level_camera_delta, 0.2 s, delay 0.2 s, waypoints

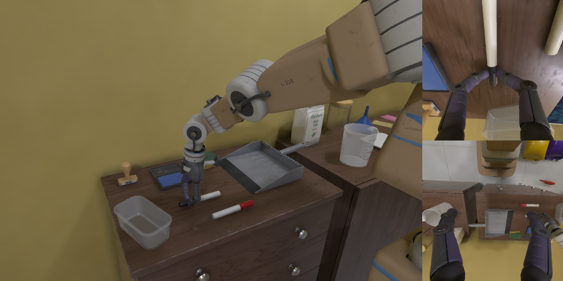R 361 160 678, 0 100 0, -88 0 -47, 126, tips 0 -74 146, 0 74 147. L -62 515 688, -12 99 2, 45 7 -89, 10, tips 0 13 146, 0 -14 146. Camera 1333, 0 42 91, 100 -1 0

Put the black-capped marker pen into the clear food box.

R500500500500500500500 L483467485501514507490t500485493i500522490
